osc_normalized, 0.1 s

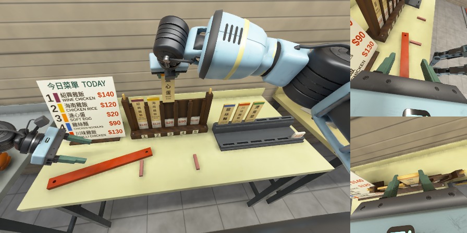R 643 -35 1128, 70 1 -72, 1 -100 -1, 51. L 468 284 941, 9 -79 -61, -99 -11 0, 69. Base. Head -7 44. Camera 173 -9 1363, 71 -8 -69, -11 -99 0

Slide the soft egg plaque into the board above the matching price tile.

[0.005, 0.003, -0.020, 0.000, 0.000, 0.000, 0.28, 0.000, 0.000, 0.000, 0.000, 0.000, 0.000, -0.25, 0.000, 0.000, 0.000, 0.000, 0.000]
